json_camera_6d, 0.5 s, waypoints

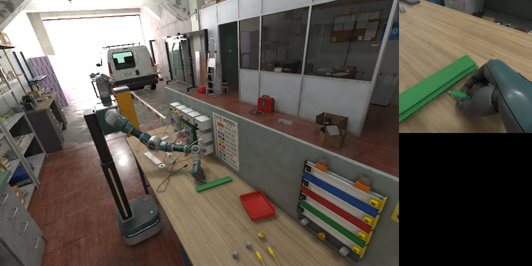R 29 330 1357, 57 82 2, -61 44 -67, 1, tips 15 36 124, 16 60 125, 7 44 68, -10 40 60, -21 40 54. Base. Camera 1763, -11 -89 -44
{"arm": {"position": [0.029, 0.330, 1.357], "rotation": [0.558, -0.363, -0.746, -0.606, 0.436, -0.665], "gripper": 0.001, "thumb": [0.015, 0.036, 0.124], "index": [0.016, 0.060, 0.125], "middle": [0.007, 0.044, 0.068], "ring": [-0.010, 0.040, 0.060], "little": [-0.021, 0.040, 0.054]}, "base": [0.000, 0.000, 0.000]}

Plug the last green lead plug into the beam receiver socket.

{"arm": {"position": [0.006, 0.283, 1.361], "rotation": [0.552, -0.435, -0.711, -0.546, 0.457, -0.703], "gripper": 0.000, "thumb": [0.016, 0.046, 0.121], "index": [0.017, 0.050, 0.122], "middle": [0.007, 0.044, 0.063], "ring": [-0.011, 0.042, 0.057], "little": [-0.021, 0.041, 0.051]}, "base": [0.000, 0.000, 0.000]}
